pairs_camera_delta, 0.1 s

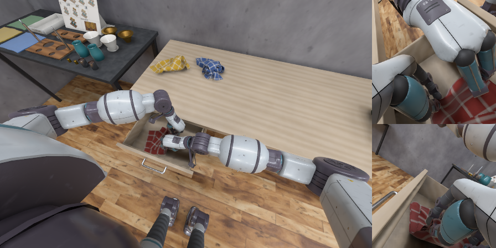R -111 135 728, -34 37 87, -88 -46 -15, 0, tips 17 52 151, 33 66 154, 5 69 155. L -80 46 776, -29 39 88, -90 -43 -10, 0, tips 23 -52 151, 33 -68 155, 6 -65 152. Base. Head 20 60. Camera 1429, 0 -50 -87

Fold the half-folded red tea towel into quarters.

R: position x=-16 y=-14 z=-12 rotation rx=-0.5 ry=+1.7 rz=-1.0 thumb thumb_x=+8 thumb_y=+33 thumb_z=-16 index index_x=-4 index_y=-21 index_z=-10 middle middle_x=+2 middle_y=-13 middle_z=-7 | L: position x=-14 y=-13 z=-12 rotation rx=-1.0 ry=+1.8 rz=-1.0 thumb thumb_x=+4 thumb_y=-32 thumb_z=-16 index index_x=-4 index_y=+25 index_z=-12 middle middle_x=+0 middle_y=+7 middle_z=-4 | base forward=+0 left=+0 turn_left=+0.0
